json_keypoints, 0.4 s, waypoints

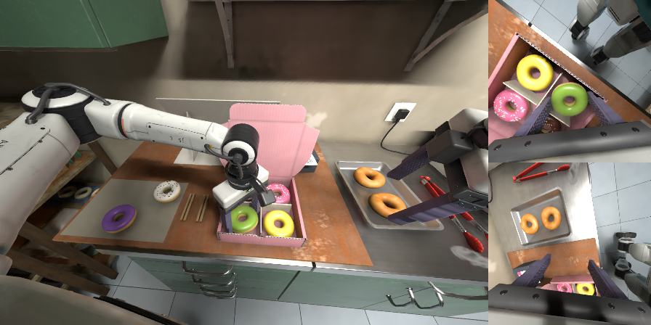R 432 -225 209, 25 5 -97, -96 16 -24, 93. L 381 92 50, 0 0 -100, -83 55 0, 88. Base. Head 16 42. Camera 151 23 482, 72 20 -67, 27 -96 0
{"right": {"points": [401.4, -230.8, 325.2, 486.1, -233.9, 223.1, 377.7, -216.0, 195.4]}, "left": {"points": [381.4, 92.6, 169.6, 336.4, 122.3, 49.5, 426.4, 62.2, 49.6]}, "base": [0.0, 0.0, 0.000], "head": [0.275, 0.732]}

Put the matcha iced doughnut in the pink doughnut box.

{"right": {"points": [401.3, -231.0, 325.2, 486.1, -234.2, 223.1, 377.7, -216.2, 195.5]}, "left": {"points": [381.6, 92.5, 156.2, 337.5, 121.5, 36.2, 425.4, 62.9, 36.2]}, "base": [0.0, -0.1, 0.000], "head": [0.273, 0.733]}
